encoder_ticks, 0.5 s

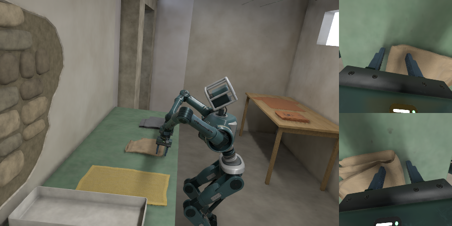R joints 117 31 -124 115 -83 62 -13, 425 -120 18, 14 0 -99, -99 0 -14, 53. L joints 127 18 -135 112 -72 50 166, 426 95 18, 13 0 -99, 99 0 13, 52. Torso joints 259. Base. Camera 351 1720 866, 3 -95 -31, -99 -6 10
3383,2401,636,3352,1099,2754,1899,53,3491,2258,507,3322,1231,2614,3931,52,259,0,0,2048

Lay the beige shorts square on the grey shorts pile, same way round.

3385,2403,630,3358,1065,2740,1918,40,3497,2248,496,3326,1199,2597,3959,39,259,0,0,2048
